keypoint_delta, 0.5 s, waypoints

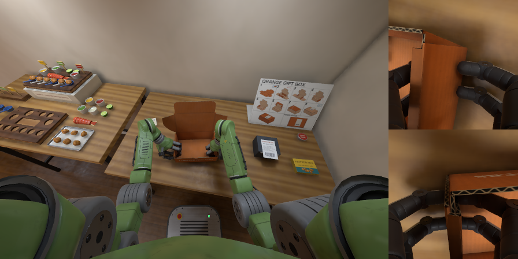R 125 722 331, -6 100 -4, -100 -6 -1, 6, tips 19 -13 128, 18 9 126, -18 10 127, -18 -12 127. L -105 717 322, 50 84 -21, -86 48 -16, 13, tips 18 12 128, 18 -18 129, -18 -19 128, -18 12 129. Base. Head 0 54. Camera 1595, 0 81 58, 100 0 0

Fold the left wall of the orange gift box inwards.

R500502500494500499505501500t500503499i499493497m499494497r499508496 L500505500513492501489505497t500495498i500508496m500506497r500488493 B500500500
